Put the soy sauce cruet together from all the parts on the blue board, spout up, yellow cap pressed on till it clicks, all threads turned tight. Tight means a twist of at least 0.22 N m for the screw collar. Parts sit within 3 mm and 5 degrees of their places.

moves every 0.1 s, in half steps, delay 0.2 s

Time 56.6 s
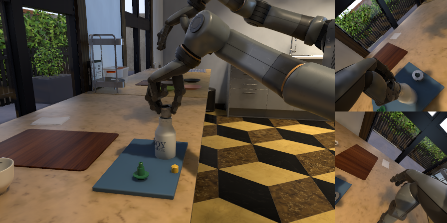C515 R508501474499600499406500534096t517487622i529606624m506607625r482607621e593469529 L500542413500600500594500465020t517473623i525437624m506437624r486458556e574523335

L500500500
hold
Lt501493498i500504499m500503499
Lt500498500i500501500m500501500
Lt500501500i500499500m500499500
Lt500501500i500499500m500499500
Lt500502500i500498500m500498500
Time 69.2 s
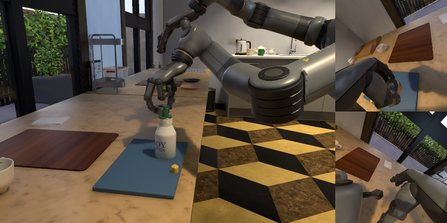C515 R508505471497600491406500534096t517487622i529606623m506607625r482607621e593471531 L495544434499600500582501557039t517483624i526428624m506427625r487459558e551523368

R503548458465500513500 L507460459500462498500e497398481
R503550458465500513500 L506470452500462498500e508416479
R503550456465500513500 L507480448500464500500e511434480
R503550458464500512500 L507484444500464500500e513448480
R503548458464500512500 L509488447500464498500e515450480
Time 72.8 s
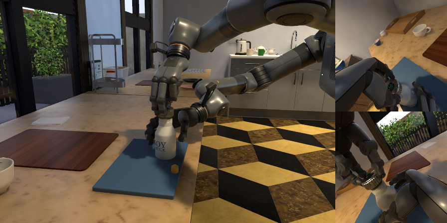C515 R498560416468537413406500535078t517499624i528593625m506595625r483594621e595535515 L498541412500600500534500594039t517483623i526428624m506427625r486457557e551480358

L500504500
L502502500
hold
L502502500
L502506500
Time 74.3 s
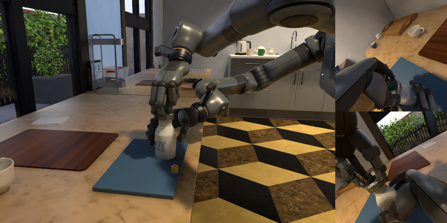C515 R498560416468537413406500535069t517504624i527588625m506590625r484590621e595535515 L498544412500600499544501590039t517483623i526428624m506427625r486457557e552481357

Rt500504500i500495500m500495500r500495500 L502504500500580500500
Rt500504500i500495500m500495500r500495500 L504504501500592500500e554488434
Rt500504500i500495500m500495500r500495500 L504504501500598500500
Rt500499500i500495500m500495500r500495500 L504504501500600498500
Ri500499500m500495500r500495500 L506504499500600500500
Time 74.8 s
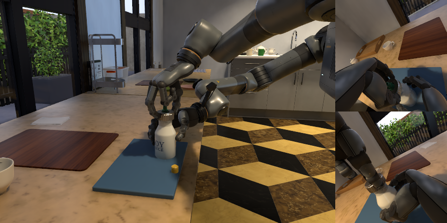C515 R498560416468537413406500535055t517509624i527580625m506581625r484581621e595535515 L499544413500600500594500534039t518483623i526428624m506427625r486457557e563478341

Ri500501500m500495500r500495500 L506504499500600500500
Rt500506500i500498500m500500499r500495500 L505504497500594500500
Rt500514499i500494499m500500499 L503504496500588500500
Rt501520499i499491499m500498500 L501504494500584500500
Rt501520499i499492499m500497500r500497499 L501504494500578498500
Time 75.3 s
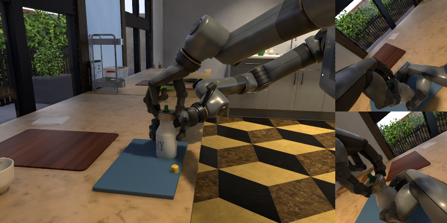C515 R498560416468537413406500535054t517507624i526578625m506578624r485575621e595535515 L500544413500600499590500456039t518483623i526428624m506427625r486457557e575477332

Rt501520498i499490499m500495499 L501506494498572498500t500483497
L501506494498574498500e477496516
L501506494498576498500
Rr500498500 L501506494500580498500
L501506494498590498500
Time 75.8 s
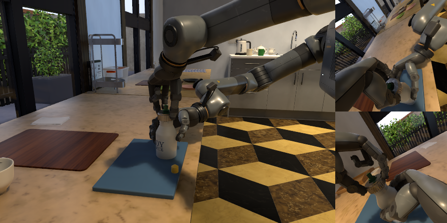C515 R498560415468537413406500535052t517509624i526577625m506577624r485574621e595535515 L500544413499600500539500408039t518482623i526428624m506427625r486457557e574475333

L501506494498596498500e441520549
L501508494498600498500
L499506494498594498500
L499506494496580497500
L499506494496558499500
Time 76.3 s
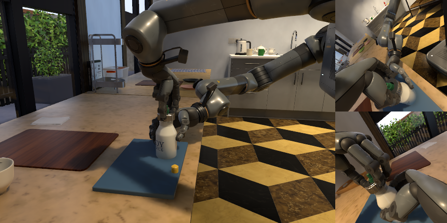C515 R498560415467537413406500535052t517509624i526577625m506577624r485575621e595535515 L500544412499600501456501410039t517482623i526428624m506427625r486457557e561480344

L499506494498530500500
hold
hold
hold
Rt501523497i499488498m500495499r500497499 L500506498496494499500t500491499i500505499m500506499e502494498
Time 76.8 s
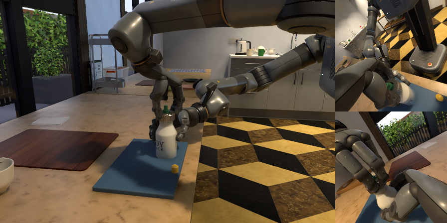C515 R498560415468537413406500535052t517509624i526577625m506577624r485575621e595535515 L500544412500600502428501430039t517482623i526428624m506427625r486457557e554484352

R497504504t502529495i499485497m500493499r500496499 L500506498498488500500t500499500i500501500m500501500e505488495
Rt502530495 L500504498498482500500t500501500i500499500m500499500
R497506504i499484497 L500504498498474500500t501501500i500498500m500499500
Rm500492498 L500504500500458500500t501501500i500498500m500498500
R500508502 L500500502500440500500t501502500i500497500m500498500
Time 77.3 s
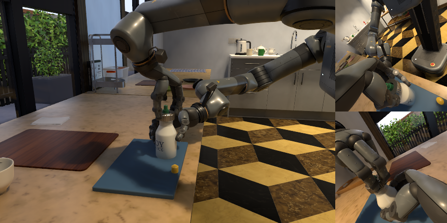C515 R498560415468537413406500535051t517510624i526577625m506577625r485575621e595535515 L500544412500600500435500424042t516484623i526427624m506424625r486457557e555482351

L500498502500422500500t500503500i501495500m500495500r500501503
L499498504500408500500i500495500r500501505
L499500504502404500500t500501500r500501505
L497498504502404502500m500500499r500501505
L498498502502414502500r500501505
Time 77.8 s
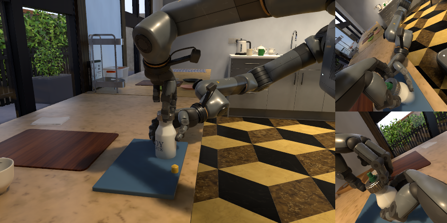C515 R498560415468537413406500535051t518510624i526577625m506577624r485575621e595536515 L500544413500600499497499400050t517487623i526421624m506419625r487458560e564479340

L499498504502422500500m500501500r500501504
L499500504502426500500
L497500504502426500500
L497500504502428500500e504496499
L496500501502420500500
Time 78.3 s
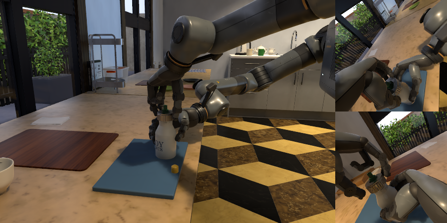C515 R498560416468537413406500535051t518510624i526577625m506577624r485575621e595536515 L500544413500600499567499426050t517487623i527420624m506420625r487460566e575475332

L494498501500410502500
L494500499500402502500
L494500501502402502500
L494500499502400500500
L494500497500398500500e435506564
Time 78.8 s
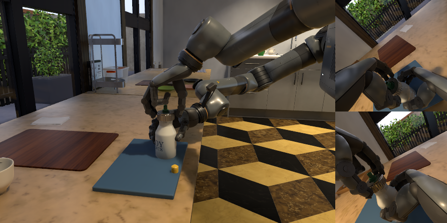C515 R498560416467537413406500535051t518510624i526577625m506577624r485575621e595536515 L499544413500600500600500497050t517487623i527420624m506420625r487460566e572476335

L496500497500400498500
L496500497500400498500
L498502498498408498500
Rt500529495 L500502498498420498500e462506561
L500500500498444498500
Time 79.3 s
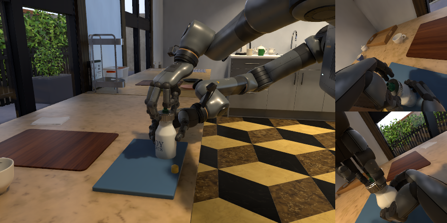C515 R498560416467537413406500535051t518510624i526577625m506577624r485575621e595536515 L498544412499600501563500578051t517488623i527420624m506420625r487460566e556479350

hold
L500500500500494500500
hold
hold
L498502502500504498500t500495500i500505500m500505500
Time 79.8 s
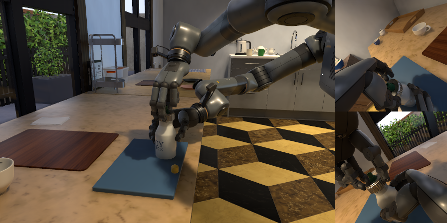C515 R498560416467537413406500535051t517510624i526577625m506577624r485575621e595536515 L499544412499600500534500594051t517488623i527420624m506420625r487460566e551480358

L498502502500508498500
L500500500500512500500t500499500i500505500m500505500
L500500500500514500500t500501500i500504500m500505500
L500502500500516500500i500504500m500505500
L500502502500520500500i500504500m500505500
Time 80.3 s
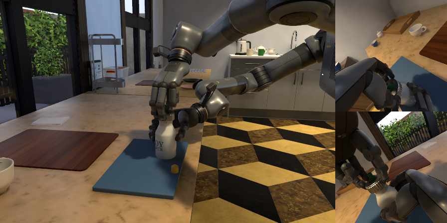C515 R498560416468537413406500535051t517510624i526577625m506577624r485575621e595536515 L499544412500600500540500592044t517486623i526426624m506425625r487460566e551480358

L500500502500538500500i500504500m500499500
L499500504500558500500t500498500i500499500m500501499
L501502504500578500500t501491500i500502500m500504499r500500499
L501502504500592500500t501485499i500506499m500508498r500500497e551488438
L502500502500598500500t501482497i499509498m500510497
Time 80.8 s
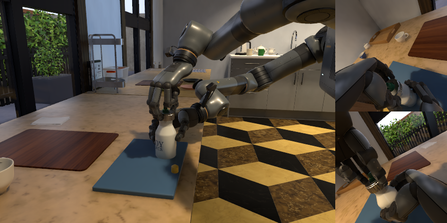C515 R498560416467537413406500535051t517510624i526577625m506577624r485574621e595536515 L499544413500600500570500571043t517487623i526428625m506428625r487460566e555479352

L504500503500600500500i499509498r500500497
L504502501500598500500t501482497i499511498m500511497r500500497
L504500501500598500500r500500497
L504500501500594500500t500483497r500500497
L502502500500588500500
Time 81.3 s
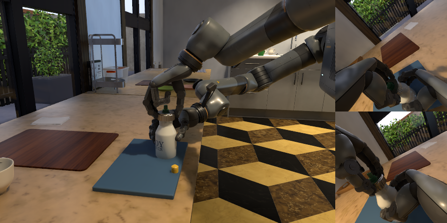C515 R498560416467537413406500535051t517509624i526577625m506577624r485574621e595536515 L499545414500600499599500488039t517484624i526428625m506428625r487460562e570477336

L502502498500582498500r500499497
L503502496500576498500
L501502496500574498500e488490510
L501502496498574498500t502483497r500499499
L500504498498576498500
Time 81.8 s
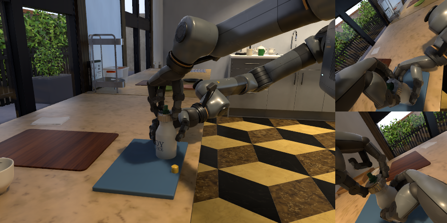C515 R498560415468537413406500535051t517509624i526577625m506577624r485574621e595536515 L500545414499600499562500422039t516484623i526428625m506428625r487459558e576476332

L503504496499580496500
L503502496499590496500
L503504496499598496500
L501504496499600496500
L501504496499594496500
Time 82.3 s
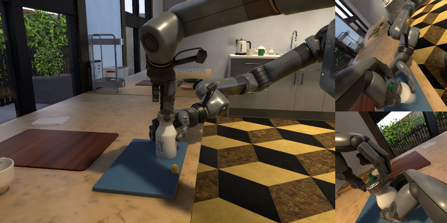C515 R498560415467537413406500535051t517509624i526577625m506577624r485574621e595536514 L500544413498600500490500400039t517484624i526428625m506428625r487458557e567477338

L501504496498582498500
L501502496498558498500
L501502496496528497500
hold
hold
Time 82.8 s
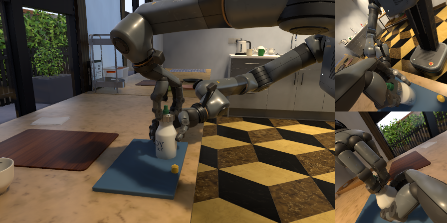C515 R498560415467537413406500535051t517509624i526577625m506577624r485574621e595536514 L500544413499600501428500430039t517484623i526428625m506428625r487458557e554484352

L500502498498494498500t501486498i499508498m500509497
L500502500498488498500t500495499i500503499m500504499
L500502502500482498500t500501500i500499500m500499500
L500502502500474498500t501501500i500498500
L500502502500458500500t501501500i500498500m500498500
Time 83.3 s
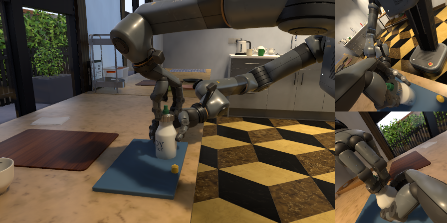C515 R498560415468537413406500535051t517510624i526577625m506577624r485574621e595536514 L500545413499600500431500427041t516485623i526428625m506428625r487458557e554484352

L499502504500440500500t501502500i500498500m500498500e533480461
L501500504500422500500t500505500i501494500m500494500r500500501
L499498504500408498500t500503500i501493500m500493500r500501505
L499498504502404498500t500499500m500495500r500502506
L500500502502404500500i500498500m500499499r500502506
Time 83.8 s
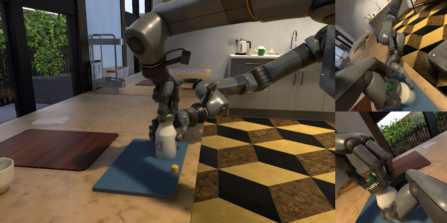C515 R498560415468537413406500535051t517510624i526577625m506577624r485574621e595536515 L500545413499600499478499403050t516489623i526423625m506422625r487458558e561481343

L500500502500412500500r500501505
L499498504502422500500
L497498506502426500500
L497500504502426500500
L498502502502426502500
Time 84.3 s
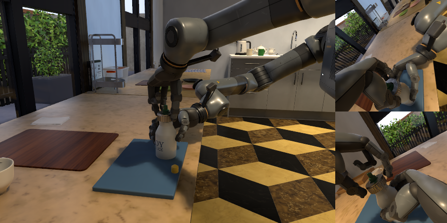C515 R498560415468537413406500535051t517510624i526577625m506577624r485574621e595536515 L500545414500600499556499417051t517487623i527420625m506420624r487460566e574476333

L498502502500420502500r500500501e493502503
L496500501500410500500
L494498501502402500500
L492500499502400500500
L494500497500400500500e441508551
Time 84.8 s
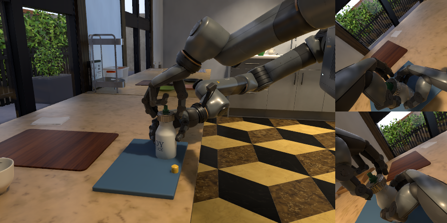C515 R498560415468537413406500535051t517510624i526577625m506577624r485574621e595536515 L500545414501600500598499479051t517487623i527420625m506420624r487460567e573477333

L494500497498400500500
L494500497498400500500
L496502497500398500500e444508570
L498502498500406498500
L500500498498420498500
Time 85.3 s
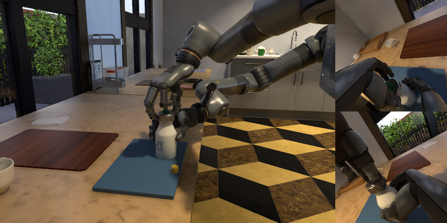C515 R498560415468537413406500535051t517510624i526577625m506577624r485574621e595536515 L499545413500600501576500565051t517487623i527420625m506420624r487460567e559480346

L500500498498446498500
L500500500498474498500
hold
hold
hold
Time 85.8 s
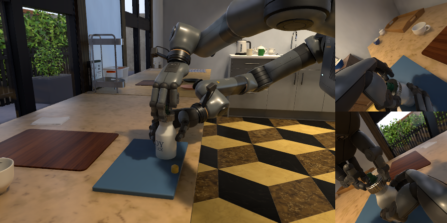C515 R498560415468537413406500535051t517510624i526577625m506577624r485574621e595536515 L499545412500600500534500594051t517487623i527420625m506420624r487460567e551482358

L498502500500506500500t500495500i500505500m500504500
L498502500500510500500
L500502500500510500500t500500501i500505500m500504500
L500500500500512500500t500501500i500505500m500504500
L500500500500516500500i500505500m500504501
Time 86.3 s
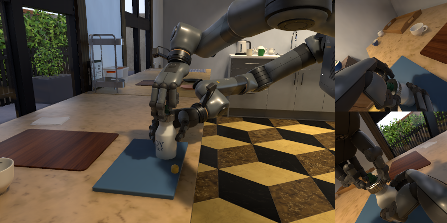C515 R498560415468537413406500535051t517510624i526577625m506577624r485574621e595536515 L499545413500600500539500592045t517485624i526424625m506424624r487460567e551482357

L500500502500522500500i500505500m500504501
L500502502500538500500t500499500i500501500m500499500
L499502504500558500500t500492500i500503500m500502499r500500499e527486460
L499500504500578500500t501486498i500506499m500505498r500500497
L501498504500592500500t501482497i499509498m500508498
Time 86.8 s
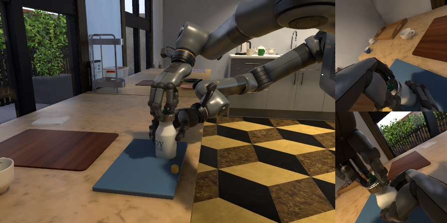C515 R498560416468537413406500535051t517510624i526577625m506577624r485574621e595536515 L499545413500600500560500580042t517486624i526428625m506426625r487460567e553481354

L502500502500598500500r500500497
L502500502500600500500t501482497i499511498m500510498r500500497
L504498503500600500500r500500497
L504500503502600500500r500500497
L504500503502594500500i499511497m500510497r500500497
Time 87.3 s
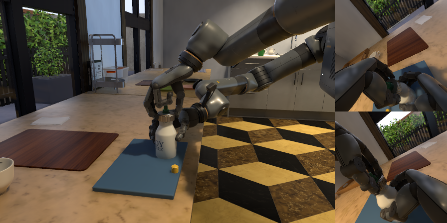C515 R498560416467537413406500535051t517509624i526577625m506577624r485574621e595536515 L499545414501600499600499506039t517483624i526428625m506427625r487460562e566479339

L502500500500588500500
L502500500500584500500r500499498
L500500500500578498500
L500500500500574498500e488488512
L500500498500574500500r500499499
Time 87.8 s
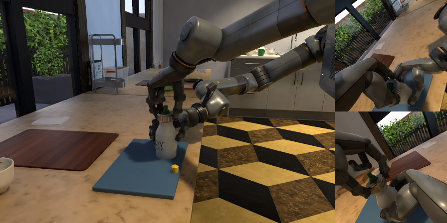C515 R498560416468537413406500535051t517509624i526577625m506577624r485574621e595536515 L500545414500600499571500430038t516483624i526429625m506427625r487459558e575477332

L500500498500576500500
L500502500500582498500e459522526
L500502498498592498500i499510498r500499499
L500502498498598500500
L500502498500600500500
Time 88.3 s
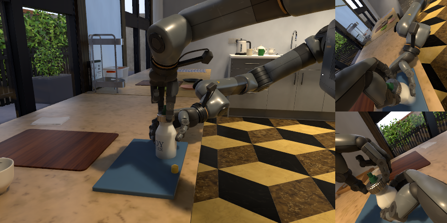C515 R498560416467537413406500535051t517510624i526577625m506577624r485574621e595536515 L500545414500600500498500400038t517483624i526429625m506428625r487458557e566479339

L500502498500594498500
L498502498498582498500
L498502498498558500500
L500502500498528500500
hold
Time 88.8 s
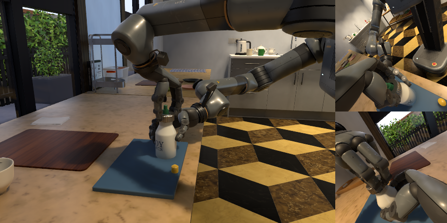C515 R498560416467537413406500535051t517510624i526577625m506577624r485574621e595536515 L500545413500600501432501427038t517483624i526429625m506428625r486457557e555485350

hold
L498502500498494500500t500485497i499508498m500507498e502494498
L498502498498488500500t500494499i500503499m500503499e505488495
L498500498498482500500t500501500i500499500m500499500
L498500498500476500500t501501500m500499500
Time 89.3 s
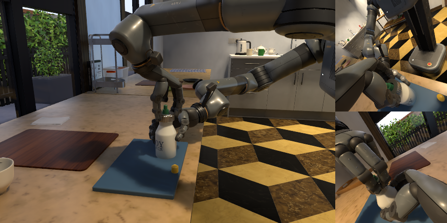C515 R498560416467537413406500535051t517510624i526577625m506577624r485574621e595536515 L500545413500600500429500430039t517484624i526429625m506428625r486457557e553486353

L498502500500460500500t501502500i500498500m500499500
L498502500500440500500t501502500i500498500m500498500
L500500500500422500500t500504500i501494500m500494500r500500501
L500500500502408500500t500502500i501492500m500493500r500501505
L498500502502404500500m500496500r500503506
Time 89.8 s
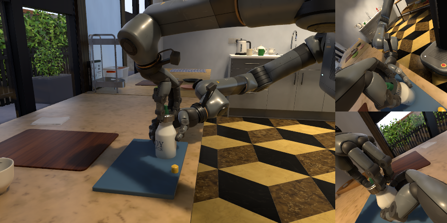C515 R498560416468537413406500535051t517510624i526577625m506577624r485574621e595536515 L500545413500600499461499408045t517487624i526426625m506424625r486457557e558483346

L498500502500404500500t500499500i500497500r500502507
L497500504502412502500r500501505e548476467
L499500504502420502500i500501500
L500500502502426500500r500500502
Rt500529495m500493499r500497500 L500500502502426500500
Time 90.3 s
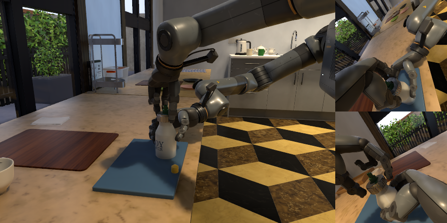C515 R498560416468537413406500535051t517510624i526577625m506577624r485574621e595536515 L500545413500600499543499410052t517487624i527419625m506419625r487460565e572477334

L498500502502426502500
L497500504502420500500
L496502501502410500500
L494500501500402500500e462508524
L494500499500400500500
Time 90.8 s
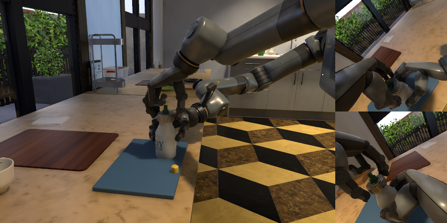C515 R498560416467537413406500535051t517510624i526577625m506578625r485575621e595536515 L500545414501600500592499461051t517487624i527420625m506419625r487460566e575477332

L494500499500400500500
L494500497500400500500
L496500497500398500500e438510567
L498502498498398500500
L498500498498408498500
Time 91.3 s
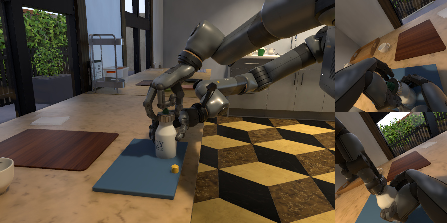C515 R498560416467537413406500535051t517510624i526577625m506578625r485575621e595536515 L499545413500600501587499550051t517487624i527420625m506419625r487460566e562481342

L498502498498422498500
L498500498498444498500e477504539
L500500500500474500500
L500500502500494500500
L500502500t500499500
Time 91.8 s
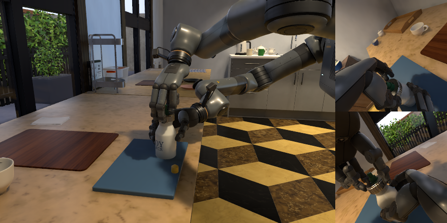C515 R498560416467537413406500535051t517510624i526577625m506578625r485575621e595536515 L499545412500600500535500594052t517488624i527420625m506419625r487460566e551484357

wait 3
L498502500
hold
L498502500
hold
hold
L498500500500504500500i500505500m500505500
L498500500500508500500
L500500500500510500500i500505500m500505500
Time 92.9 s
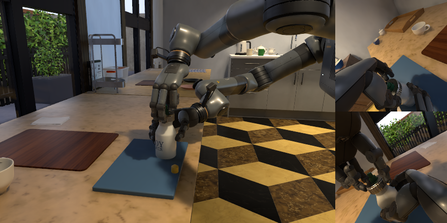C515 R498560416467537413406500535051t517510624i526577625m506578625r485575621e595536515 L499545413500600500534500594051t517487624i527420625m506419625r487460566e550484358

L500502500500512500500i500505500m500505500
L498502500500516500500i500505500m500505500
L498500500500522500500i500505500m500505500
L500500500500538500500i500505500m500501500
L500500502500558500500t500495500i500501500m500502499
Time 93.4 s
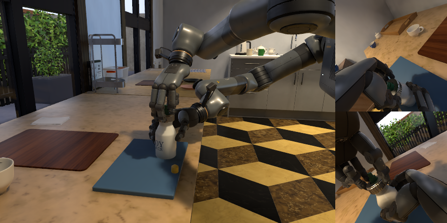C515 R498560416467537413406500535051t517510624i526577625m506578625r485575621e595536515 L498545413500600500544500590043t517487624i526428625m506427625r487460566e551483356

L499500504500578500500t500488499i500504499m500505498r500499498e539484446
L501500504500592500500t501483497i500507498m500508497r500500497
L504500503500600500500t500482497i499508498r500500497
L504500503500602500500t500484497m500508497r500500497
L504500503500600500500t500485498i499509498r500500497
